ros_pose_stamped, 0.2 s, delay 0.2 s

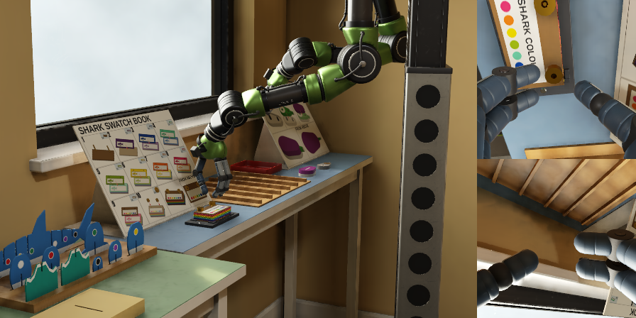R 382 -132 1002, 50 15 -85, -39 92 -7, 27, tips 0 -22 129, 12 21 130, -12 22 130. L 441 256 834, 0 1 -100, 89 -46 0, 29, tips 0 24 146, 12 -22 147, -12 -22 147. Base. Camera -15 2164 1270, 19 -97 -18, -98 -20 0
right_pose: {position: {x: 0.3820, y: -0.1318, z: 1.0020}, orientation: {x: -0.203, y: 0.940, z: 0.024, w: 0.272}}
right_gripper: {position: 0.0270}
right_thumb: {thumb_x: 0.0000, thumb_y: -0.0225, thumb_z: 0.1290}
right_index: {index_x: 0.0115, index_y: 0.0215, index_z: 0.1303}
right_middle: {middle_x: -0.0115, middle_y: 0.0219, middle_z: 0.1303}
left_pose: {position: {x: 0.4410, y: 0.2562, z: 0.8336}, orientation: {x: -0.854, y: -0.520, z: -0.005, w: 0.005}}
left_gripper: {position: 0.0286}
left_thumb: {thumb_x: 0.0000, thumb_y: 0.0236, thumb_z: 0.1455}
left_index: {index_x: 0.0115, index_y: -0.0220, index_z: 0.1468}
left_middle: {middle_x: -0.0115, middle_y: -0.0221, middle_z: 0.1469}
base: {forward: 0.0000, left: 0.0000, turn_left: 0.000}

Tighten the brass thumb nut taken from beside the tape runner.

right_pose: {position: {x: 0.3819, y: -0.1319, z: 1.0020}, orientation: {x: -0.203, y: 0.940, z: 0.024, w: 0.272}}
right_gripper: {position: 0.0273}
right_thumb: {thumb_x: 0.0000, thumb_y: -0.0234, thumb_z: 0.1289}
right_index: {index_x: 0.0115, index_y: 0.0216, index_z: 0.1303}
right_middle: {middle_x: -0.0115, middle_y: 0.0220, middle_z: 0.1304}
left_pose: {position: {x: 0.4399, y: 0.2509, z: 0.8318}, orientation: {x: -0.772, y: -0.636, z: -0.002, w: 0.001}}
left_gripper: {position: 0.0281}
left_thumb: {thumb_x: 0.0000, thumb_y: 0.0233, thumb_z: 0.1455}
left_index: {index_x: 0.0115, index_y: -0.0215, index_z: 0.1465}
left_middle: {middle_x: -0.0115, middle_y: -0.0223, middle_z: 0.1471}
